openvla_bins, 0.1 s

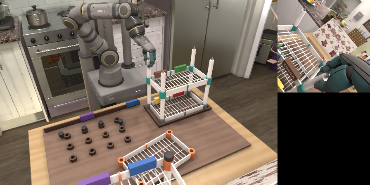R 40 -116 902, 5 82 57, 57 45 -69, 8, tips 13 28 105, 19 49 106, 5 48 105. Base. Camera 663, -3 -82 -57

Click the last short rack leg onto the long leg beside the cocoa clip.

128 129 129 128 128 128 0 128 128 128 128 128 128 128 127 128 128 128 128
